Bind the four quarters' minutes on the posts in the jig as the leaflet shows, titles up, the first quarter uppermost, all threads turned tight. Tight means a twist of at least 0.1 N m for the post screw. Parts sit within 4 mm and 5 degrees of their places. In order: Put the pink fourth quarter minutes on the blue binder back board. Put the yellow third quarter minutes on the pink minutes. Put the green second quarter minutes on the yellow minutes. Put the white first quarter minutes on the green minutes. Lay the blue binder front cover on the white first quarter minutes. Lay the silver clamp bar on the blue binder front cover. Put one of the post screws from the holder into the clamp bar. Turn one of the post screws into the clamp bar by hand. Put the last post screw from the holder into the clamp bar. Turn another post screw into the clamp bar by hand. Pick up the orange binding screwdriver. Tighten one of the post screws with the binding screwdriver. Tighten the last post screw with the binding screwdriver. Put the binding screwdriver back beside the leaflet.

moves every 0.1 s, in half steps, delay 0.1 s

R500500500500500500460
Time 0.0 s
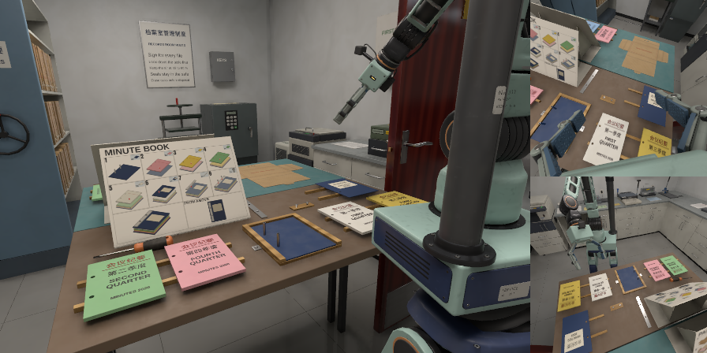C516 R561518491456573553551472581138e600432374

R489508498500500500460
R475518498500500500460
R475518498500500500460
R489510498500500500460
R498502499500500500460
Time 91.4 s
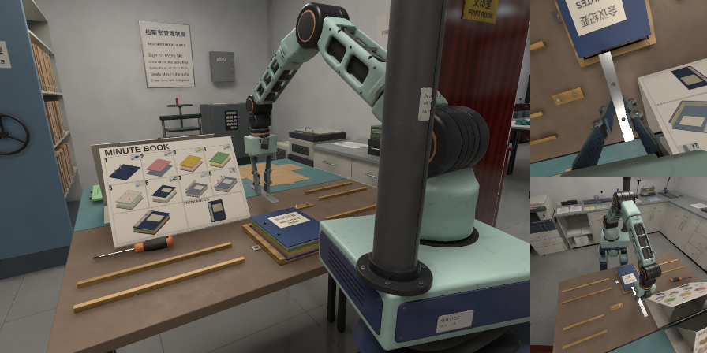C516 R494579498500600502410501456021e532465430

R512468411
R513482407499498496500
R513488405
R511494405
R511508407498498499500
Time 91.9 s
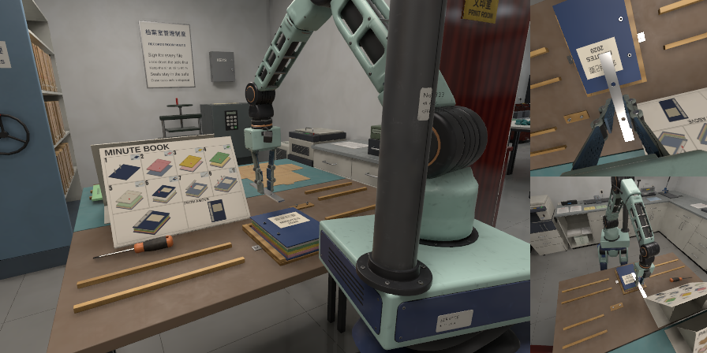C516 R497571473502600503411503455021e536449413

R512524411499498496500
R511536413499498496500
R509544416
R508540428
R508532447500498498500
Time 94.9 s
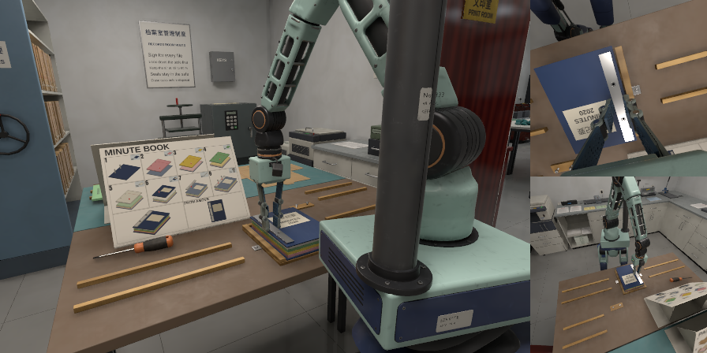C516 R500587442499600500411499454021e536445405

hold
hold
hold
hold
hold
R500498500
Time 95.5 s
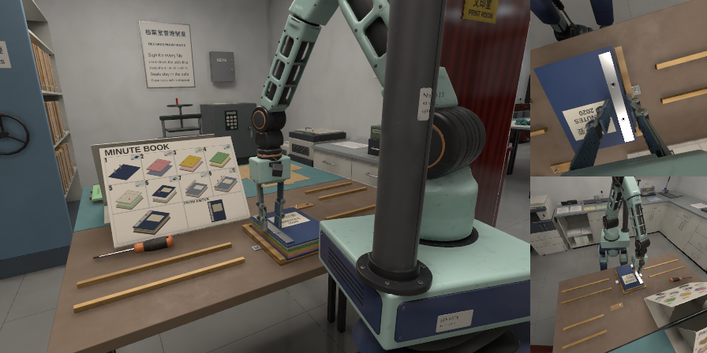C516 R500587442499600500411499454034e536445405

R500488500
R500478500
R500482500
hold
hold
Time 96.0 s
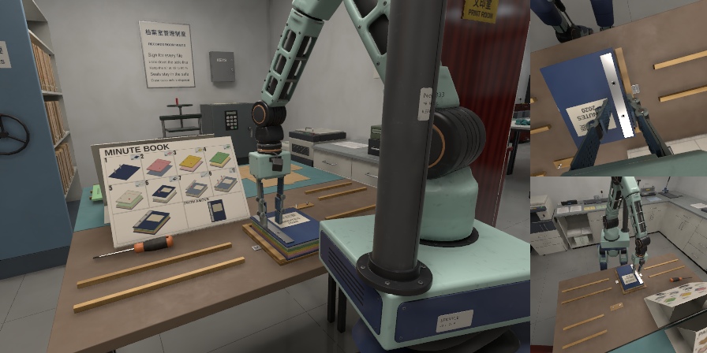C516 R501583442499600500411499454034e537443403

hold
R512490532500484500492
R522482567500468500500
R529480580500462500500
R528484578500462500500
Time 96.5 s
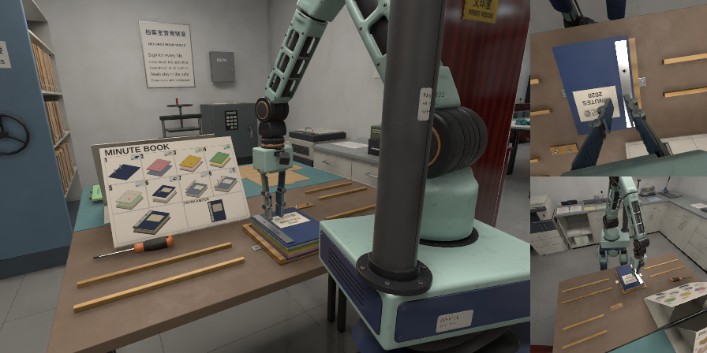C516 R504580453500600500422499438026e541444408

R528488576500464500500
R526494578500464500500
R526500578502462500500
R527504580502462500500
R529508580500462500500
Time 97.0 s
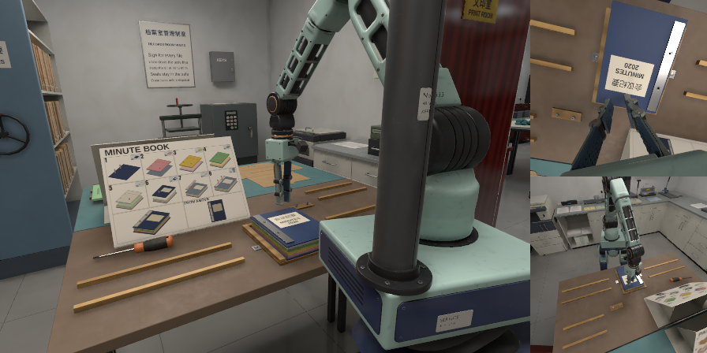C516 R512579474500600500448500414026e547450420

R529510580500462502500
R526514578502464501500
R528520578502464500500
R526528578500462500500
R526532576502464501500
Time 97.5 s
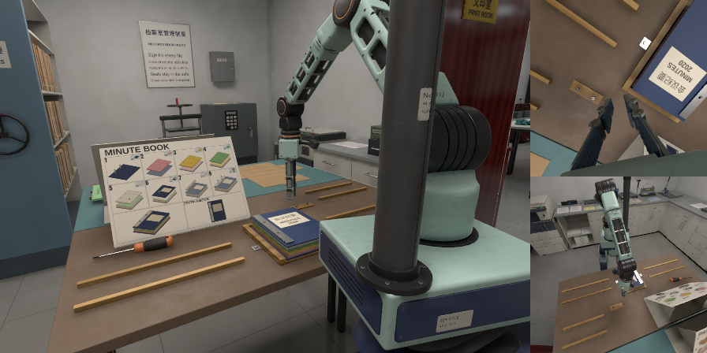C516 R519583494500600499478499402026e551458431

R525530570502466501500
R519524557502472500500
R512514532502484500500
hold
hold
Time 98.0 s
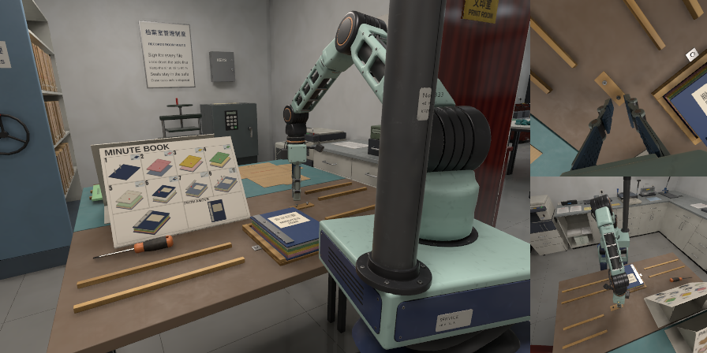C516 R524589508500600499502499400026e555471442

hold
R500514500
R502526500
R501528498
R501524498
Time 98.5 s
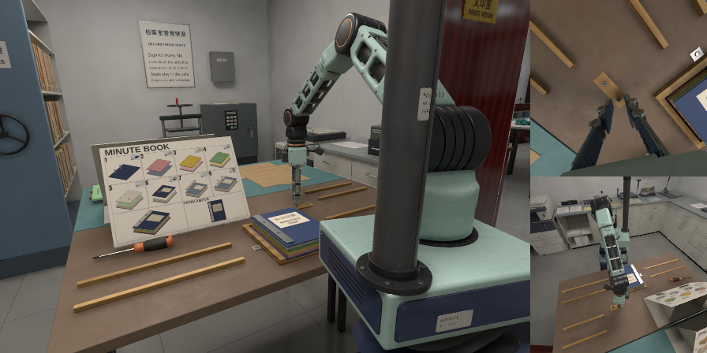C516 R525592508500600500502500400026e555472443

R501520498
R502516500
hold
R500502500
hold
